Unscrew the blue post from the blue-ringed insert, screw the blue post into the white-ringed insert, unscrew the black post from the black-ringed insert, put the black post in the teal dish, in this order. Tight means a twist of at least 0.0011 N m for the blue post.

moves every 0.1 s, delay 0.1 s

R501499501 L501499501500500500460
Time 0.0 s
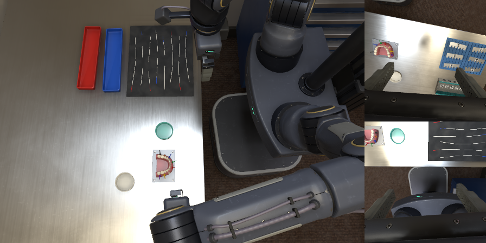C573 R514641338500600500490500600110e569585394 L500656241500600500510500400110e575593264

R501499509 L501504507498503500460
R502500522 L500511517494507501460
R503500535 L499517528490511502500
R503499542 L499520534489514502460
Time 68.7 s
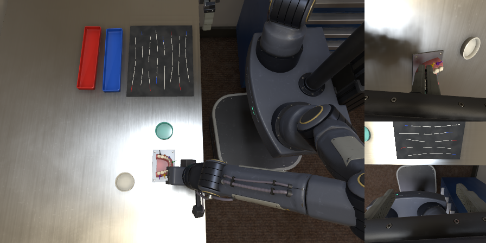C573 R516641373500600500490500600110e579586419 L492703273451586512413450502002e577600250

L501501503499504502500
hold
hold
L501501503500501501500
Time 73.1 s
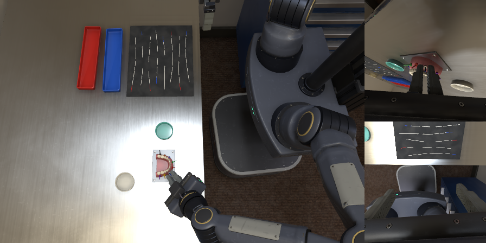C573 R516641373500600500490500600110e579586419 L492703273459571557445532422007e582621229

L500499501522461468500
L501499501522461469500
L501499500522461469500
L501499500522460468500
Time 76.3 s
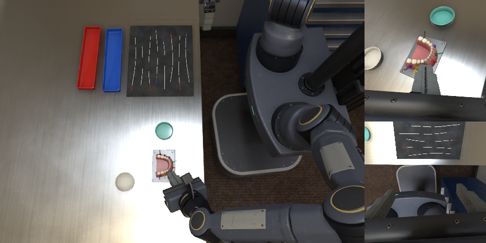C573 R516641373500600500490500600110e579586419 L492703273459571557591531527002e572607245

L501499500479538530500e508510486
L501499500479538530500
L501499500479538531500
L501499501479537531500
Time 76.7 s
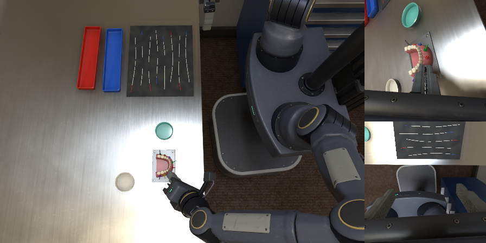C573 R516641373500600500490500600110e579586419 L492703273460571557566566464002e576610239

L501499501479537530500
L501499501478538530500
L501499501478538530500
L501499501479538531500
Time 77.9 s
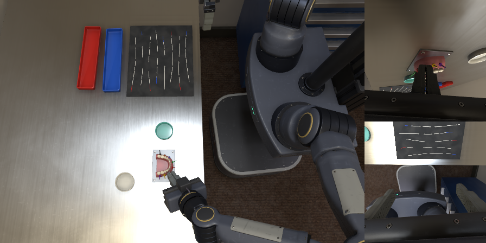C573 R516641373500600500490500600110e579586419 L492703273460571557408470474002e586629224

L501499501479537530500
L501499501479538531500
L501499501479537530500
L501499500485527522500
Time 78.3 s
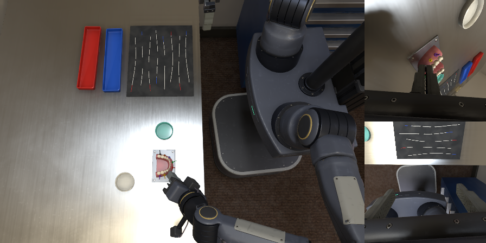C573 R516641373500600500490500600110e579586419 L492703273460572557434434536002e588639219

L501499500494511509500
hold
L501499501500500500500
hold
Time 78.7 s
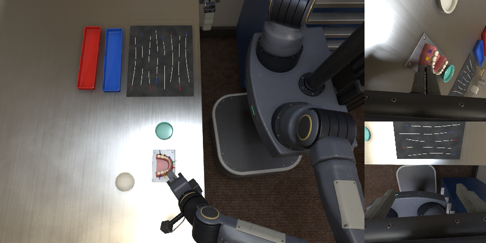C573 R516641373500600500490500600110e579586419 L492703273460571557459430559002e589644217

L501499501500500500510
L501499501500500500507
hold
hold
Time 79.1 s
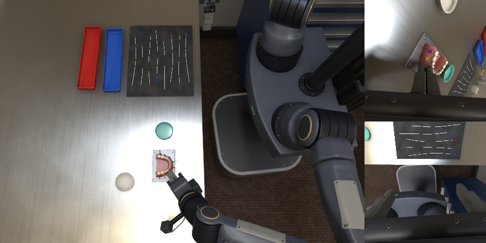C573 R516641373500600500490500600110e579586419 L492703273460571557459430558002e589644217

hold
hold
L501499500500499500500
L501499501506488491500
L501499501516473478500
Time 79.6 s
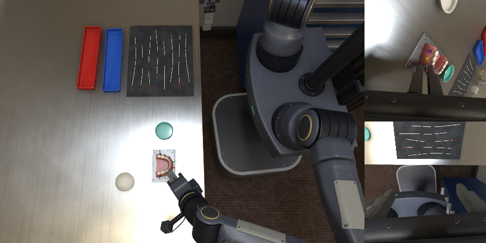C573 R516641373500600500490500600110e579586419 L492703273460571557459430558008e589644217

L500499501521463470500
L500499500522461468500
L501499501522460468500
L501499501522461468500
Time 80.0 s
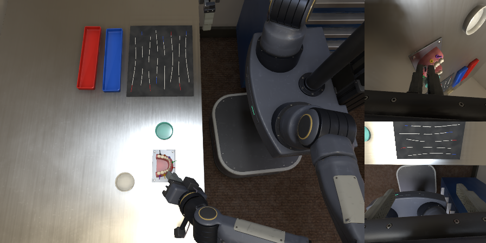C573 R516641373500600500490500600110e579586419 L492703273460571558417446509008e587635221

L501499501522461468500
L500499500522460468500
L501499501522460468500
L501499501522460468500
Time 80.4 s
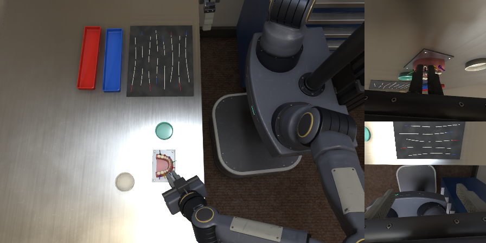C573 R516641373500600500490500600110e579586419 L492703273460571558415496447008e584625226

L501499501522461468500
L501499501522461469500
L501499500522461469500
L501499500523460468500
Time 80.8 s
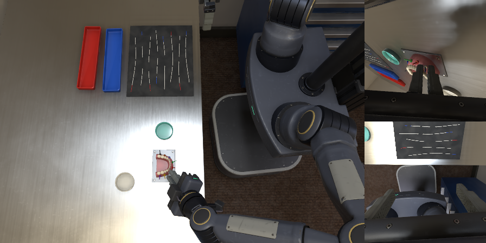C573 R516641373500600500490500600110e579586419 L492703273460571557469548418008e580617232

L501499501522461469500
L501499501522461469500
L501499501522461468500
L501499501522461468500
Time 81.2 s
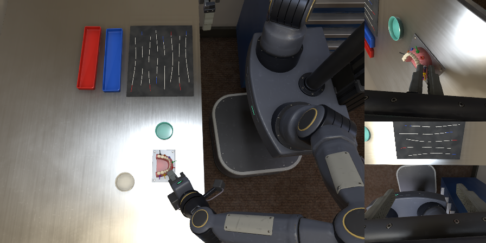C573 R516641373500600500490500600110e579586419 L492703273459571557542570443008e577612238

L501499501522460468500
L501499501523460468500
L501499500523461468500
L500499500522461469500
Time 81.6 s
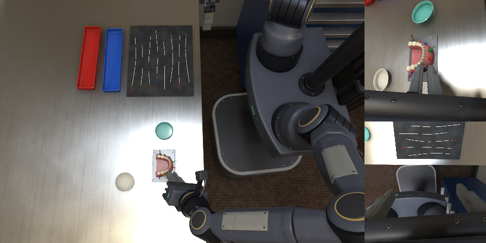C573 R516641373500600500490500600110e579586419 L493703273460571557588546504008e573608243

L500499501522460468500e495496508
L501499501522461468500
L501500500522461468500
L501499501522461469500
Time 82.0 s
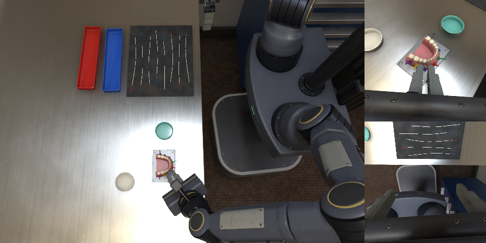C573 R516641373500600500490500600110e579586419 L492703273460571558578493563008e571606247

L501499501522460469500
L501499501522461468500
L501499500522460467500
L501500500522460468500
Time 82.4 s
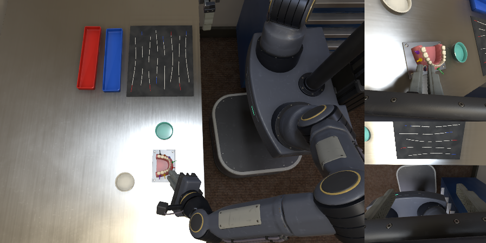C573 R516641373500600500490500600110e579586419 L492703273460571558518444581008e568604251

L501500501516472478500
L501499501507488490500
hold
hold
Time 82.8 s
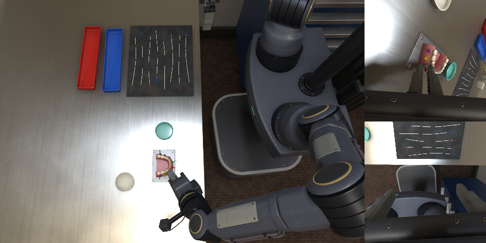C573 R516641373500600500490500600110e579586419 L493703273460571558467430563008e566603254

L500499501500500501497
hold
L501500501500500500500
L501500501500500500497
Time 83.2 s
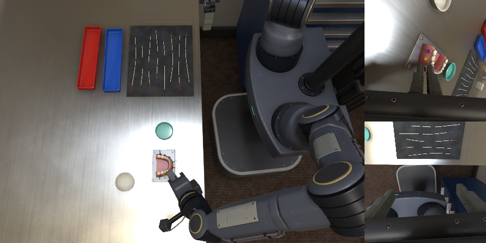C573 R516641373500600500490500600110e579586419 L492703273460571558467430563002e566603254

L501499501
hold
L501499501499501500504
L501499501493512509500
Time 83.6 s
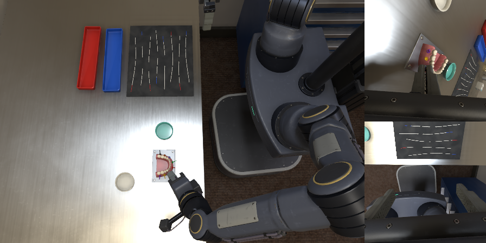C573 R516641373500600500490500600110e579586419 L492703273460571558467430563002e566603254

L501499501485527522500
L501499501480537530500
L501499500478540532500
L501499500477540532500
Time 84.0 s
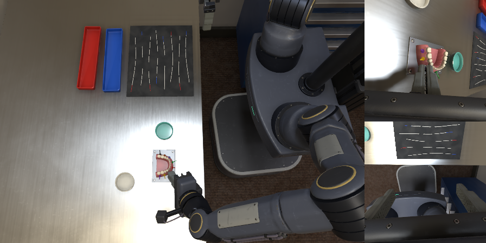C573 R516641373500600500490500600110e579586419 L492703273460571557509441580002e567603252

L501499500477540533500
L501499501478540532500e508506487
L501499501478540532500
L501499501478539532500
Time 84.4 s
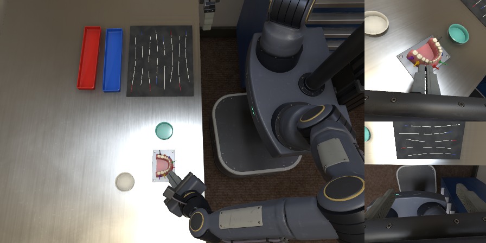C573 R516641373500600500490500600110e579586419 L492703273460572557573488567002e570605248

L501499501477540533500
L501499501478539531500
L501499501478540531500
L501499501478540532500
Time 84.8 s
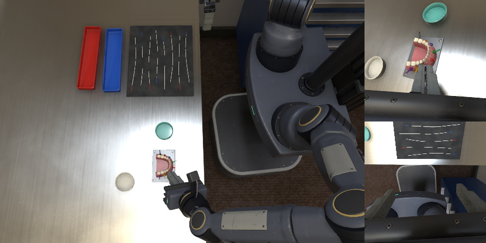C573 R516641373500600500490500600110e579586419 L492703273459571557590542511002e573608243

L501499501478539532500
L501499501478539532500
L501499501478540531500
L501499501478540531500
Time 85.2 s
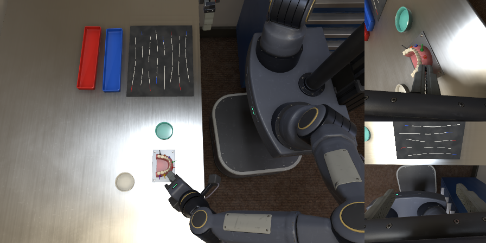C573 R516641373500600500490500600110e579586419 L492703273459571557549570448002e576611239

L501499501478540532500e510515484
L501499501478539532500
L501499501478539532500
L501499501478539532500
